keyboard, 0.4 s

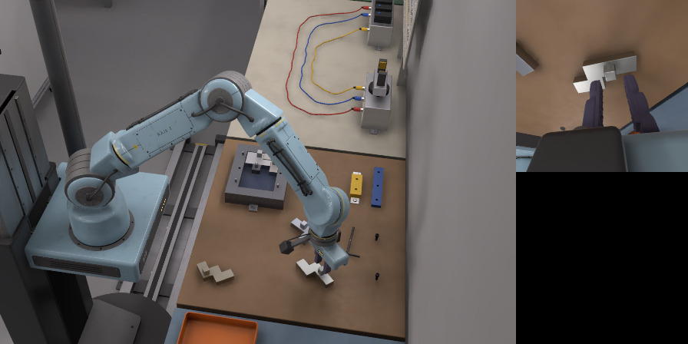R 172 1257 978, 1 100 0, 53 0 -85, 25. Base. Camera 2163, 1 70 71, 100 -2 0

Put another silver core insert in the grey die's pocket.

> f6 w1
